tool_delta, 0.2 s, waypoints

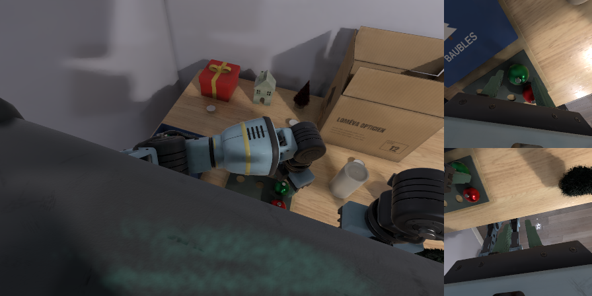R 266 481 105, 0 100 0, 94 -1 -35, 30. L 187 594 292, 1 100 1, 42 0 -91, 60. Base. Head 21 54. Camera 1430, 0 81 58, 100 0 0

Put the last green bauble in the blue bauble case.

R500500500 L500500513500500500500 B500500500 E500500
